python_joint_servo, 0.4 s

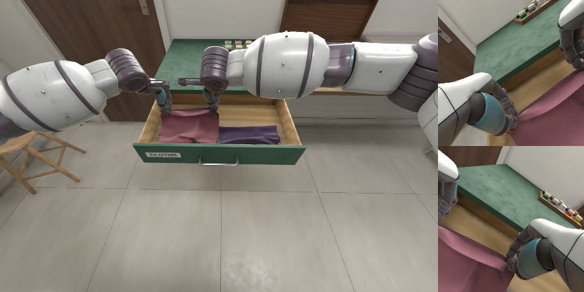R joints 125 27 -98 102 -129 75 -97, 797 37 782, -2 0 -100, 100 0 -2, 0, tips 23 65 149, 30 82 153, 5 77 153. L joints 103 55 -71 110 48 -72 55, 793 236 776, -2 -1 -100, -100 0 2, 0, tips 24 -55 153, 31 -74 153, 4 -63 154. Torso joints 281. Base. Camera 253 1 1223, 62 1 -79, 2 -100 0
right.servo_j([2.181, 0.470, -1.718, 1.784, -2.254, 1.306, -1.689])
right.gripper.move(0.000)
right.move_thumb(0.023, 0.065, 0.149)
right.move_index(0.030, 0.082, 0.153)
right.move_middle(0.005, 0.077, 0.153)
left.servo_j([1.791, 0.960, -1.237, 1.911, 0.846, -1.252, 0.966])
left.gripper.move(0.000)
left.move_thumb(0.024, -0.055, 0.153)
left.move_index(0.031, -0.074, 0.153)
left.move_middle(0.004, -0.063, 0.154)
torso.move(0.281)
base.move(0.000, 0.000, 0.000)

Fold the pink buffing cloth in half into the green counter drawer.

right.servo_j([2.165, 0.460, -1.724, 1.743, -2.269, 1.278, -1.703])
right.move_thumb(0.026, 0.090, 0.135)
right.move_index(0.029, 0.065, 0.148)
right.move_middle(0.006, 0.069, 0.150)
left.servo_j([1.779, 0.939, -1.239, 1.868, 0.830, -1.227, 0.954])
left.move_thumb(0.027, -0.091, 0.134)
left.move_index(0.029, -0.055, 0.146)
left.move_middle(0.007, -0.051, 0.148)
